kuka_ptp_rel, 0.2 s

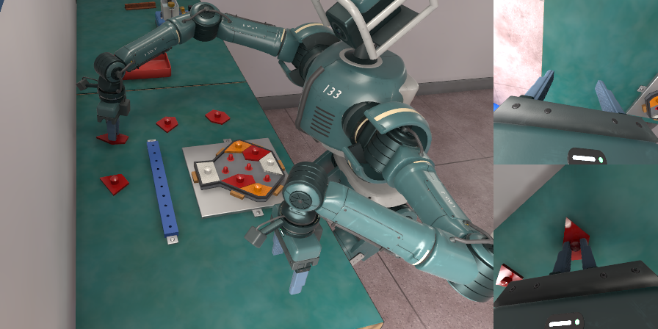R joints 103 23 -119 57 -70 75 -131, 619 -214 21, 7 -3 -100, -34 -94 0, 18. L joints 107 87 -89 121 -80 105 36, 330 387 110, 0 0 -100, 2 -100 0, 80. Torso joints 254. Base. Camera 588 813 762, -26 -72 -64, -96 28 8

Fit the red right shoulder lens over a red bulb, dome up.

R: PTP_REL {A1 0.51, A2 0.05, A3 0.16, A4 0.04, A5 0.14, A6 0.55, A7 -0.04}
R: GRIP(0.3)
